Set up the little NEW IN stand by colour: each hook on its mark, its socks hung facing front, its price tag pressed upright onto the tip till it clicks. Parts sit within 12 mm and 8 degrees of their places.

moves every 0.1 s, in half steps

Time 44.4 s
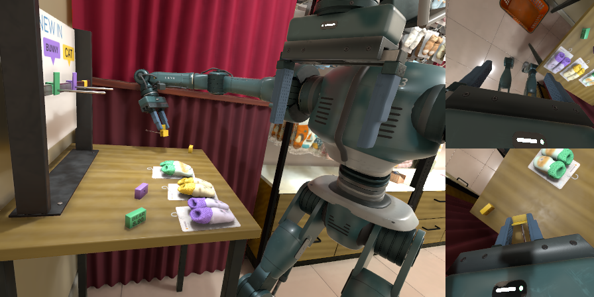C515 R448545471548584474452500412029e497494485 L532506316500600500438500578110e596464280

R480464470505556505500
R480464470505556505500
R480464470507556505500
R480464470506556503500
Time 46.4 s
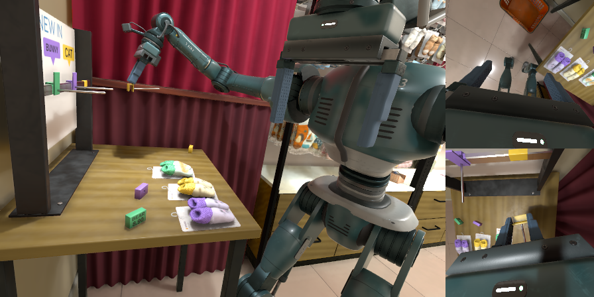C515 R425503441463590479453501588029e501490489 L532506316500600500438500578110e596464280

R432474470500534500500
R424480473500520502500
R424492475
R435496481
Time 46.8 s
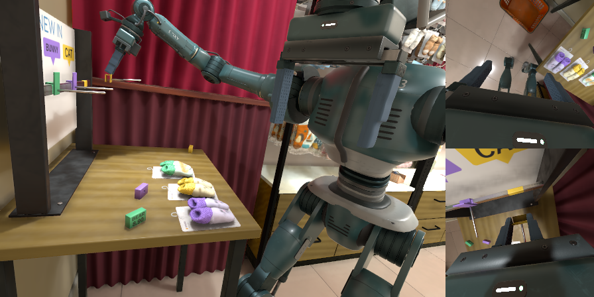C515 R409499435460590485469501595029e491483474 L532506316500600500438500578110e596464280

R452498488
R473500493
R488500497
R496500498
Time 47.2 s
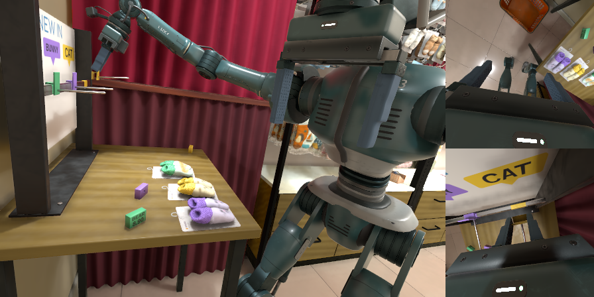C515 R402498433459590485468501595029e487480467 L532506316500600500438500578110e596464280

hold
hold
hold
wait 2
R485498496
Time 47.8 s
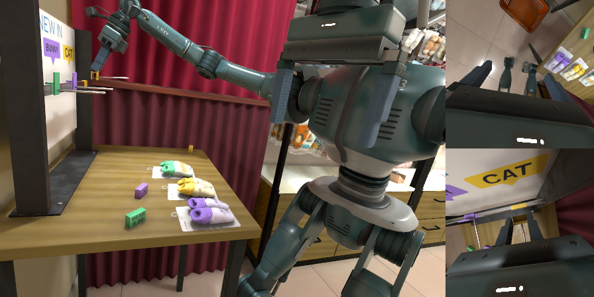C515 R401498433459590485468501595029e487480467 L532506316500600500438500578110e596464280

R471496489500502500500
R468502486502502500500
R473510489
R483520496500500502500
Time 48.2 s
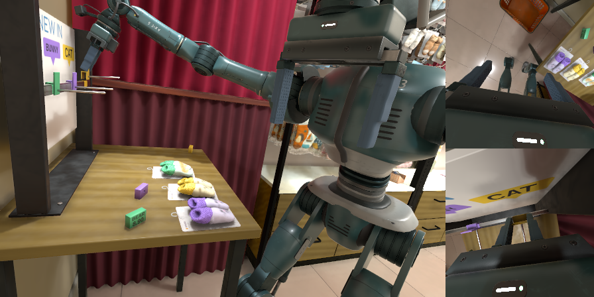C515 R395500430460590486469501595029e484478458 L532506316500600500438500578110e596464280

R494528499
R500526500500500504500
R502524500
hold
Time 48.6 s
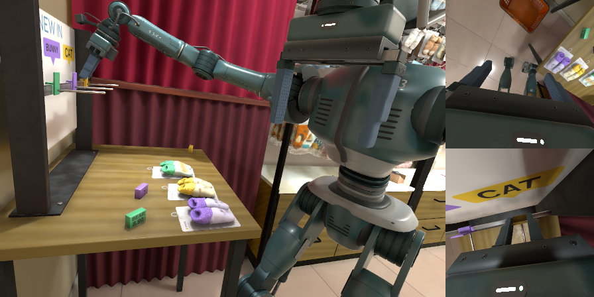C515 R394505430458589486469500595029e484481461 L532506316500600500438500578110e596464280

R500504500
R502500500498500500500
hold
hold
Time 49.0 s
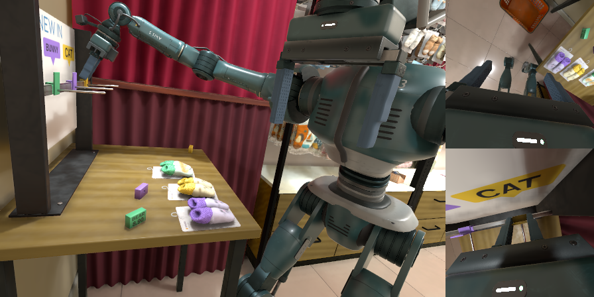C515 R394505430457589485469501595029e485482462 L532506316500600500438500578110e596464280

R500500502502500498517
hold
R500500500500500500500
hold
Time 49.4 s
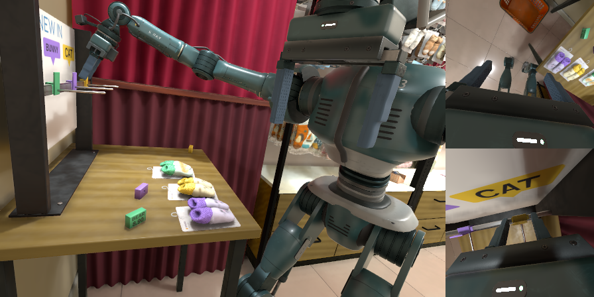C515 R394505430458590486469500595046e485482462 L532506316500600500438500578110e596464280

hold
hold
R517478504
R535458510
R563464521
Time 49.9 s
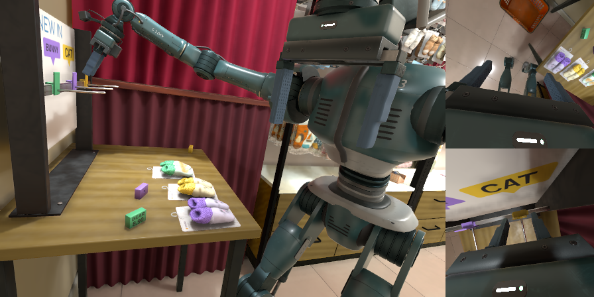C515 R398501431458589486469500595046e486481465 L532507316500600500438500578110e596464280

R584486526
R592502527500500498500
R593512523499500494500
R594528515503500488500
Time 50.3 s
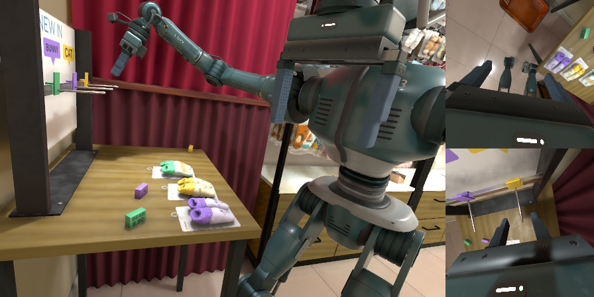C515 R415500436458590486469500595046e495487482 L532506316500600500438500578110e596464280

R591544507506502481540
R582562496509502473540
R573574485510502465540
R566582478509502461540
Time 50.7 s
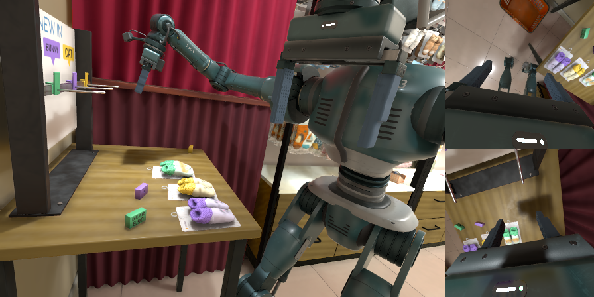C515 R436513437476597493471500596070e500491488 L532506316500600500438500578110e596464280

R559584475511502460540
R557584473511502460500
R557582473511502460500e485498480
R557580475509504461500
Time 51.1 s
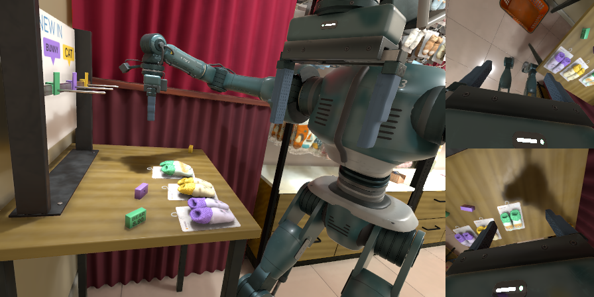C515 R449532431505600502472500596106e497491484 L532506316500600500438500578110e596464280

R557578475509504461500
R557580475509502461500
R553576474510502463500
R544560479506502469500
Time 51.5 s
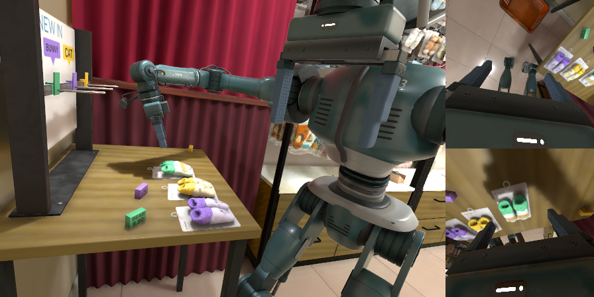C515 R462549426534593509474500597110e492493478 L532506316500600500438500578110e596464280

R533544486505502477500
R519526492503502488500
R507512495
R502502498500500498500
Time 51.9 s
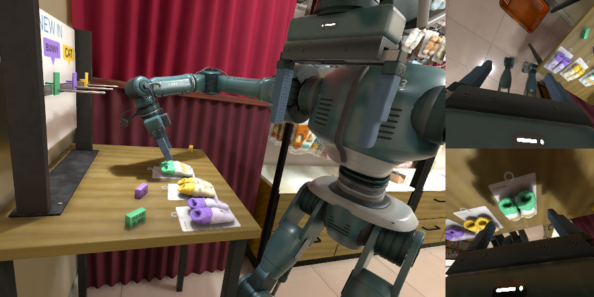C515 R467556424545589511475500597110e490495475 L532506316500600500438500578110e596464280

R500500500
hold
hold
hold
R512532503
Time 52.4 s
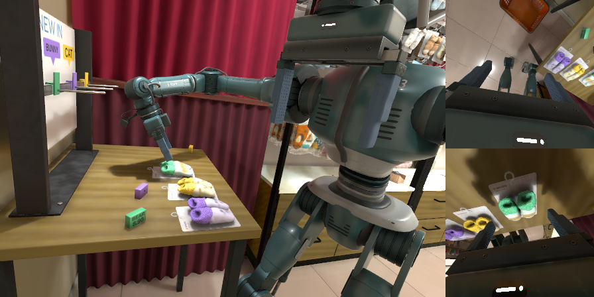C515 R467556424546588511475500597110e490495475 L532506316500600500438500578110e596464280

R523560505
R523564505
R517552504500498502460
R510532503500498502460
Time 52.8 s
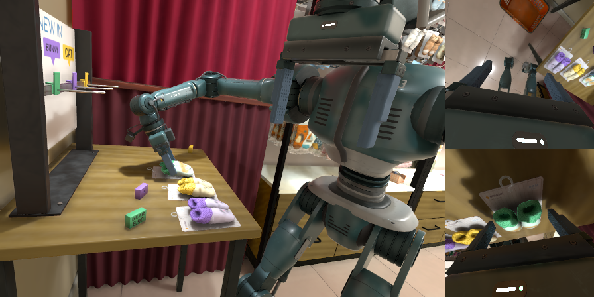C515 R471568425545588512475500597107e490498476 L532506316500600500438500578110e596464280

R504512502500500500462
hold
hold
hold
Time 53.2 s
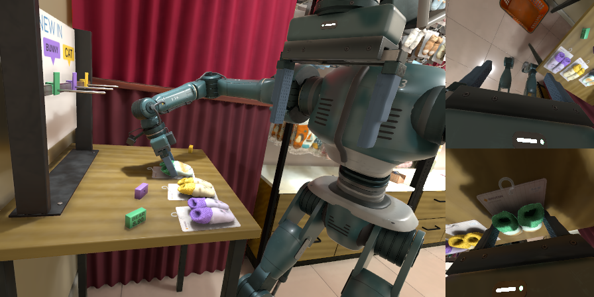C515 R472570425545588512475500597086e490498476 L532506316500600500438500578110e596464280

hold
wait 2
R498474498
R496448496500500502500
R490434487497500510500
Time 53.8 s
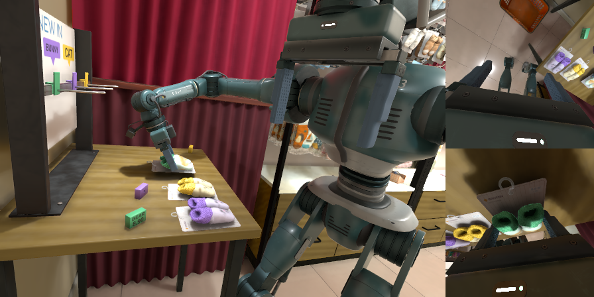C515 R471563424543589511475500597085e491497477 L532506316500600500438500578110e596464280

R487432475495500523500
R481442460492498537500e512480513
R478458448490498548500e509482511
R475468443486498552500e507488509
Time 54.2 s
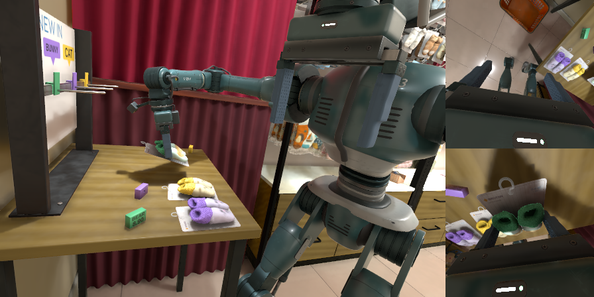C515 R467551415514599505474499597085e493493479 L532507316500600500438500578110e596464280

R475474445486498554500
R475472445486498554500
R477470442486496554500
R477470442486496554500
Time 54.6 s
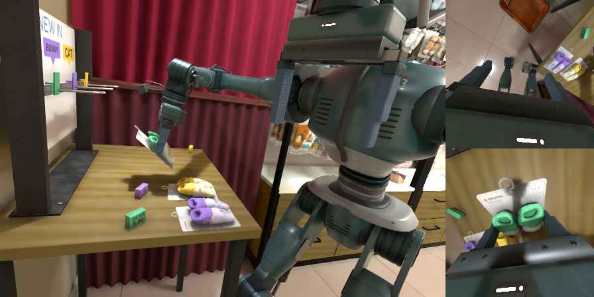C515 R462545402474596493472499596085e493492480 L532506316500600500438500578110e596464280

R477468442484498554500
R477466444484498554500
R475464445486498554500
R475464445486498554500
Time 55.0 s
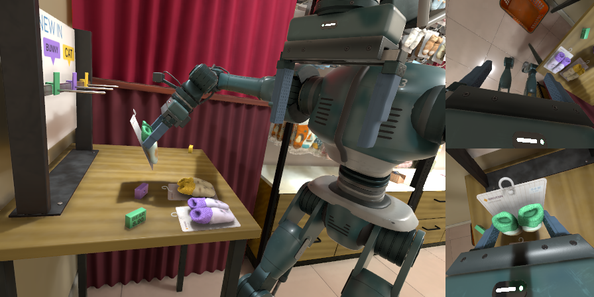C515 R457537390438577482471499596085e491492476 L532506316500600500438500578110e596464280

R473462443484498554500e478500466
R463460442486496552500e477498458
R455460445487496546500
R455472461491498529500
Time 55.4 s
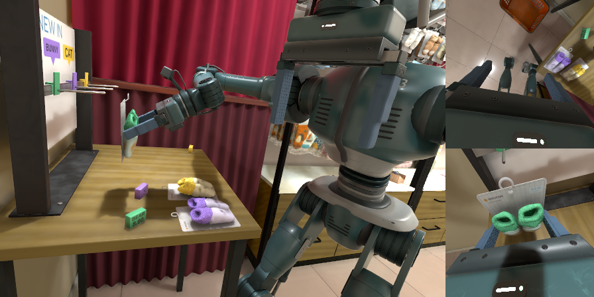C515 R450530379418550474469500595085e486493467 L532507316500600500438500578110e596464280

R461486480
R473494493
R488498497
hold
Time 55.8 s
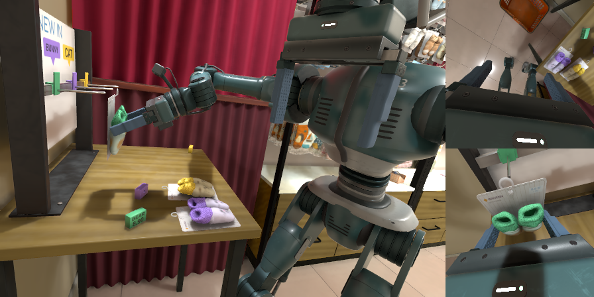C515 R445528376416546473469500595085e485493465 L532506316500600500438500578110e596464280

hold
hold
hold
R498500500
hold
R500500500
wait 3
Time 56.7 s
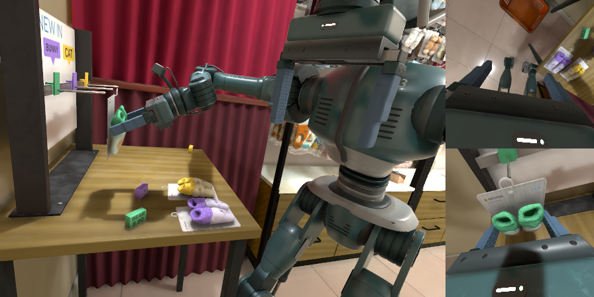C515 R444528376416546473469500595085e485493465 L532506316500600500438500578110e596464280

R490502499
R479504496
R473506493
R471506491
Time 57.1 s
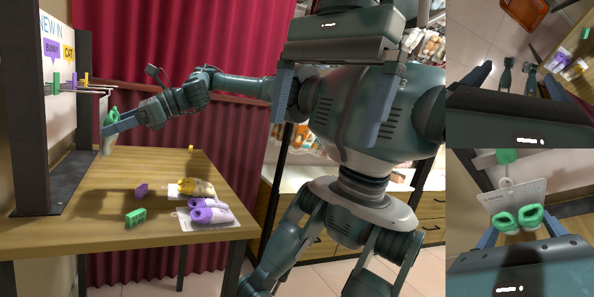C515 R440529374416546473469500595085e484493465 L532506316500600500438500578110e596464280

R465504490
R460502489
R458502487e494494485
R460504487498498500500
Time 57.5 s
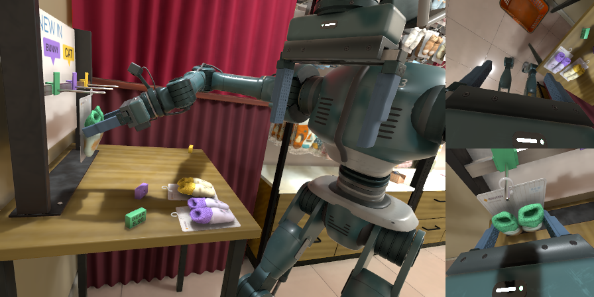C515 R431529371416546472469500595085e483493462 L532506316500600500438500578110e596464280

R471504491
R485506496500500500500
R494504499
hold
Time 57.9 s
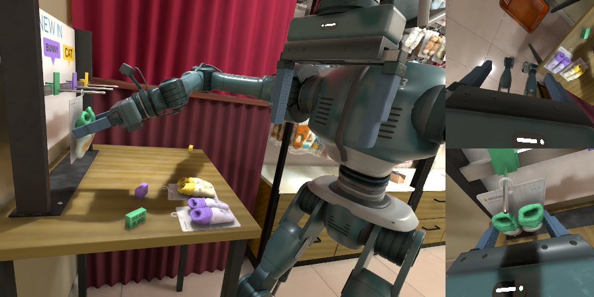C515 R428530371416546472469500595085e483493460 L532506316500600500438500578110e596464280

hold
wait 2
R500500500500500500519
hold
hold
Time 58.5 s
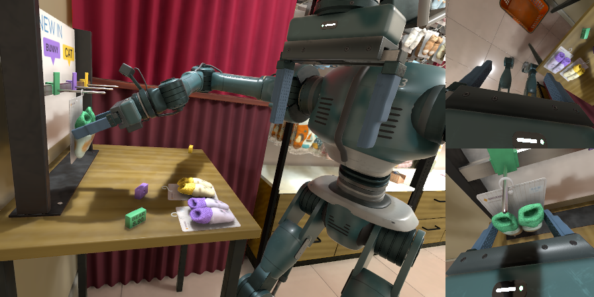C515 R428530371416546472469500595094e483493460 L532506316500600500438500578110e596464280

hold
hold
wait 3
R529500507
R558500515
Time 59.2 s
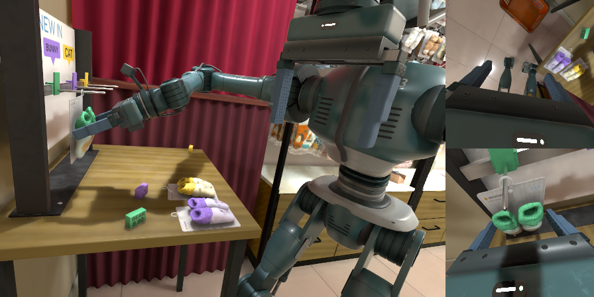C515 R430530371416546472469500595104e483494461 L532507316500600500438500578110e596464280

R577502523500500498500
R587506524501500494505
R586518510507500477500e500488502 Le500502500
R580532495513500458500
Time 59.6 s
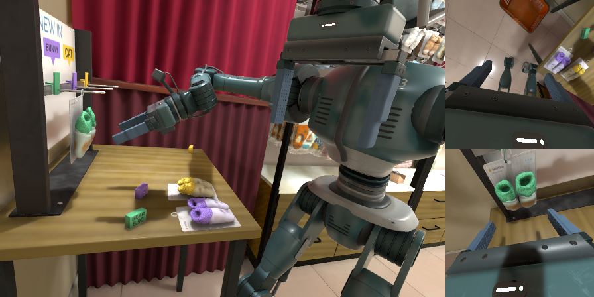C515 R448532376420553473468501595109e485493465 L532506316500600500438500578110e596464280

R573536485516500450500
R565536484516498448500
R560536483516498446500
R560534483516500448500
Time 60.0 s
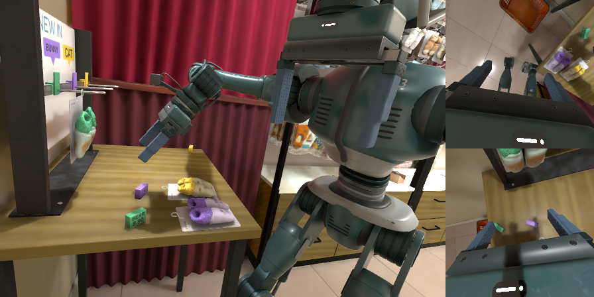C515 R463540373446582481468500595109e482491458 L532506316500600500438500578110e596464280

R562534483516500448500
R562532483516498448500e489498459
R562530483516498448500e490500453
R564528482516500448500e491508455
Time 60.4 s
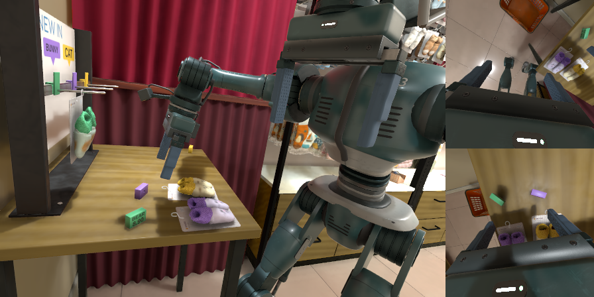C515 R477547369482598493467500594109e480491448 L532506316500600500438500578110e596464280

R563526485518500448500e492514453 Le500504500
R563526485516498448500
R563524485516498450500
R561522485516500452500
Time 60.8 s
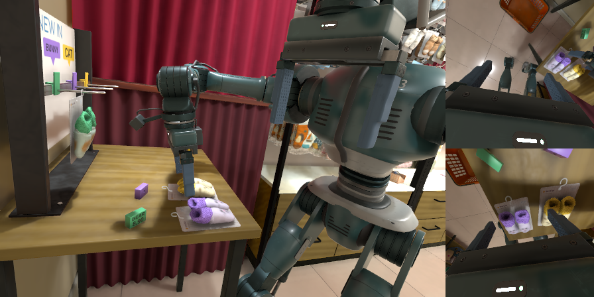C515 R490553366521598507466500594109e478495438 L532506316500600500438500578110e596465280

R549518488513500460500
R533512492509500471500
R520506496506500483500
R510504499503500492500
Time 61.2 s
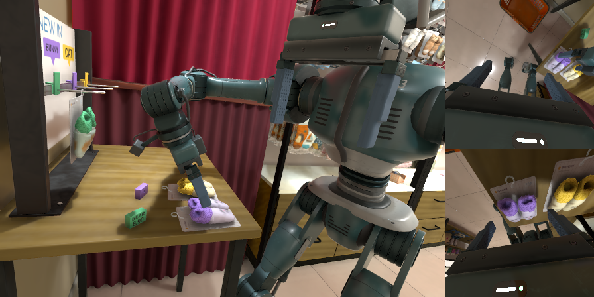C515 R499556364543589516466500594109e479500431 L532506316500600500438500578110e596465280

hold
hold
R500500500500500500500
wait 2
R513530505
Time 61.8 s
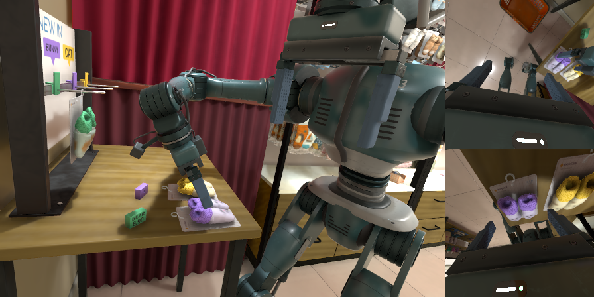C515 R499556364544588516466500594109e479500431 L532506316500600500438500578110e596465280

R525558509500498502500
R523562509
R517552506498498500460
R510532503
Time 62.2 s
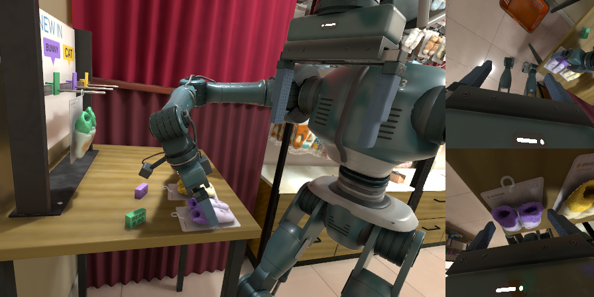C515 R504568366544589516465500594109e479506432 L532506316500600500438500578110e596465280

R502512502500500500500
R500502500
hold
hold
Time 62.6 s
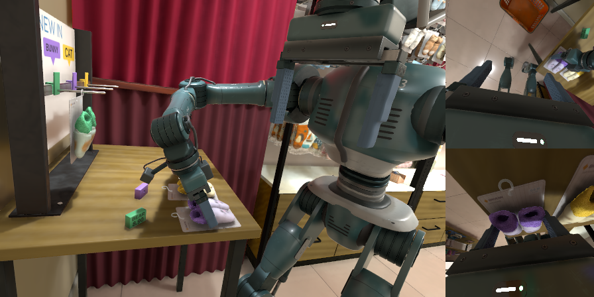C515 R504569366544589516465500594086e479506431 L532506316500600500438500578110e596465280

hold
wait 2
R498474500
R494446501500500502500
R483432508497500508500
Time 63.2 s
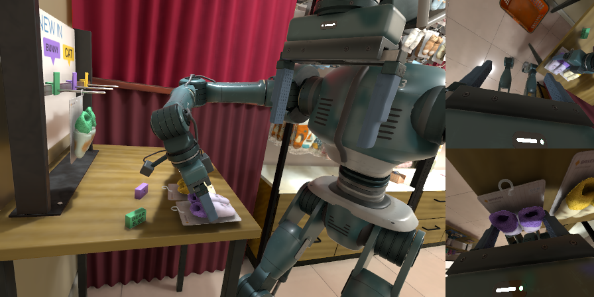C515 R504564366543589516465500594086e479504432 L532506316500600500438500578110e596465280

R470432520492502519500
R450446536488502534500
R433460550485500546500
R426470555482500552500
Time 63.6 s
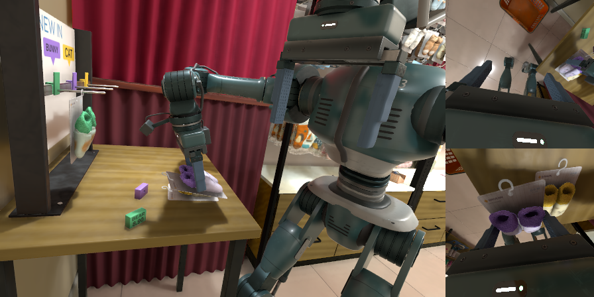C515 R493552373520598507465500594086e479495445 L532506316500600500438500578110e596465280

R422472558482502554500e521476596
R422472560482502554500e529478593
R422470560482502554500
R424470559482502554500
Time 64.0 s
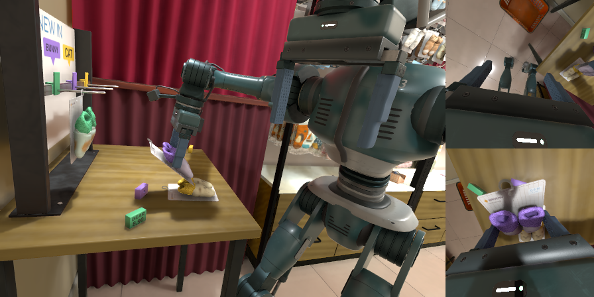C515 R476545386479597492467501594086e485491466 L532507316500600500438500578110e596465280

R425468561483502556500
R425466561483502556500
R423464562482502554500
R423462562484502554500
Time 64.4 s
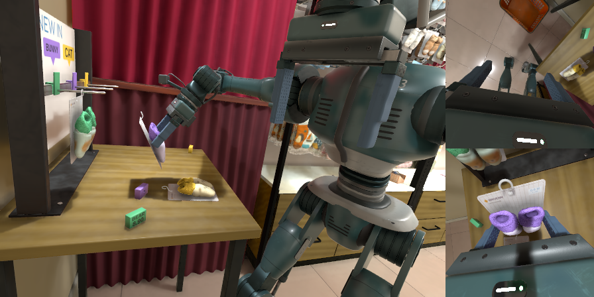C515 R459538399441578479468502595086e498494486 L532506316500600500438500578110e596465280

R424462557484502554500
R421464550486502550500
R424468535489502540500
R435478514495500523500
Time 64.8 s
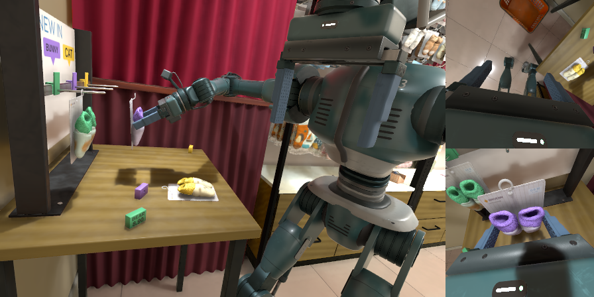C515 R442530409418550472469501595086e509496496 L532506316500600500438500578110e596465280

R453488497499500508500
R473494491
R487496495
hold
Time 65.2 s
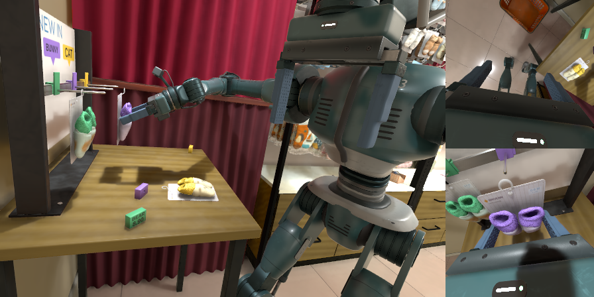C515 R435528408416547472468501595086e507495494 L532506316500600500438500578110e596465280

R498500500
hold
hold
hold
hold
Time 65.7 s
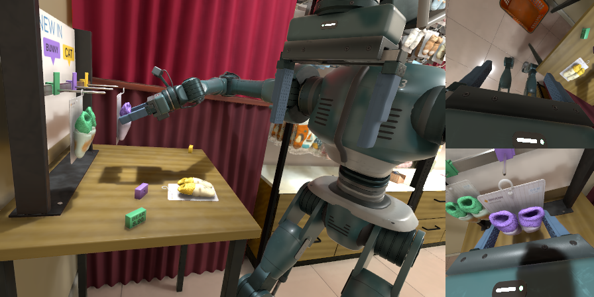C515 R435528408416547472469501595086e506495494 L532506316500600500438500578110e596465280

R491498495
R481498490498500500500
R474498487
R468500488
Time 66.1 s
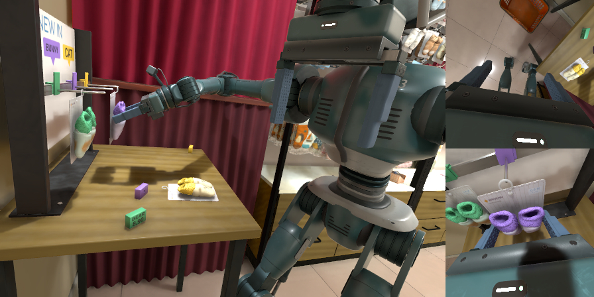C515 R430528406416546471469502595086e504495492 L532506316500600500438500578110e596465280

R464500488
R460502489
R458504487
R458504487
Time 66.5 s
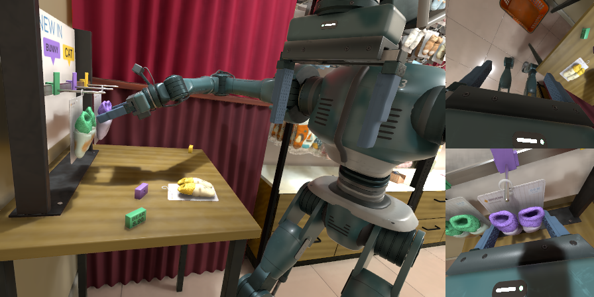C515 R421529403416546471469502595086e499496487 L532506316500600500438500578110e596465280

R471506489
R483506494
hold
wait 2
R500500500
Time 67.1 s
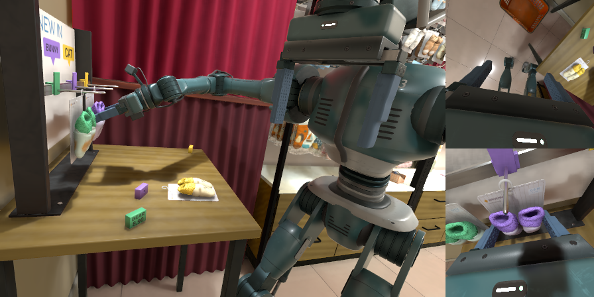C515 R418530401416546471469502595086e497496485 L532506316500600500438500578110e596465280

R500500500500500500519
hold
hold
hold
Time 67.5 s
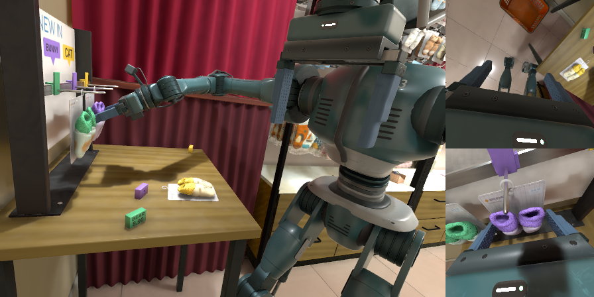C515 R418530401416546471469502595105e497496485 L532506316500600500438500578110e596465280

hold
hold
R529500509
R561500519
R581502525502500498500
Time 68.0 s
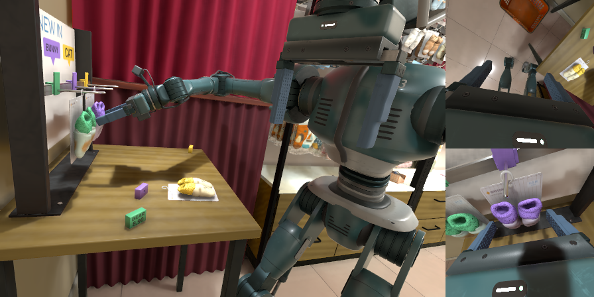C515 R422530403416546471469502595105e500496488 L532507316500600500438500578110e596465280

R591508521503500490505
R584522508507500473500
R572534495513502454500
R561538487516502446500
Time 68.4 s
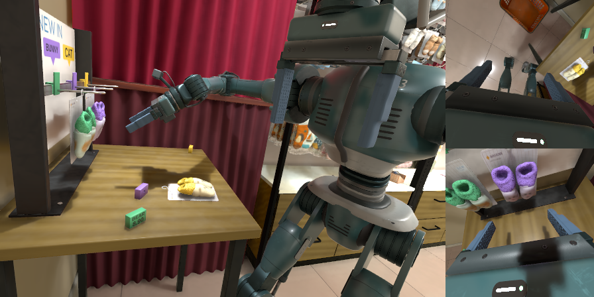C515 R442534406426563475470502595110e504495492 L532506316500600500438500578110e596465280

R556538483517502444500
R552534482517502444500e459488457 Le500500500
R550534482515502444500
R550530484514502446500
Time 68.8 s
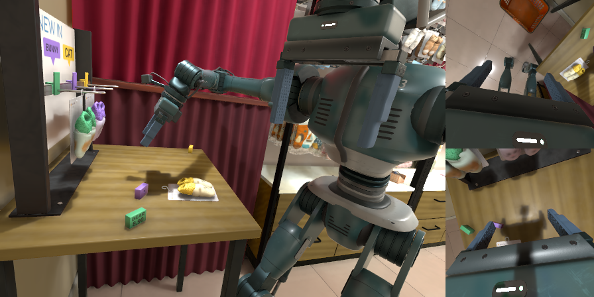C515 R454541403458590487472501596110e496493484 L532506316500600500438500578110e596465280

R555532485515504444500
R552530484515504444500
R552528482513502444500
R552526484512502446500
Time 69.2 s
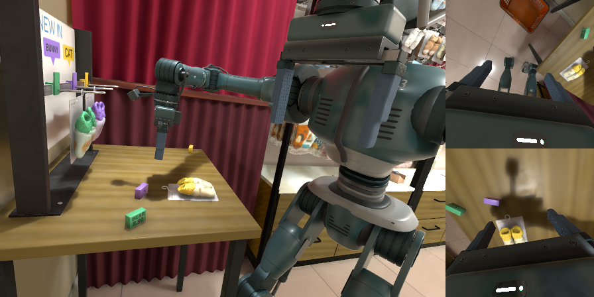C515 R465548400499600499474501597110e489493473 L532506316500600500438500578110e596465280

R552524484514504446500
R552524484513504444500
R552522484512502444500e478512450
R552520484512502446500
